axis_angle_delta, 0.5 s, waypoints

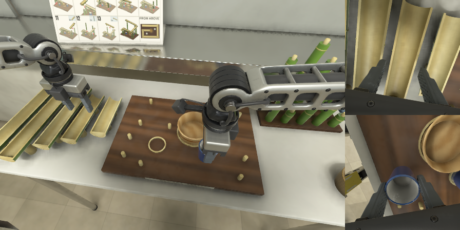R 333 -55 111, 0 -1 -100, 100 -1 0, 51. L 442 368 86, 0 0 -100, -1 -100 0, 58. Base. Head 8 52. Camera 115 10 512, 62 8 -78, 14 -99 0

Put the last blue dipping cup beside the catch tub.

right position: 2.4 11.7 -1.4; rotation: 0.82 -0.56 0.12 0.3; gripper: 4.1
left position: 0.0 0.0 0.0
head: -0.1 -0.1
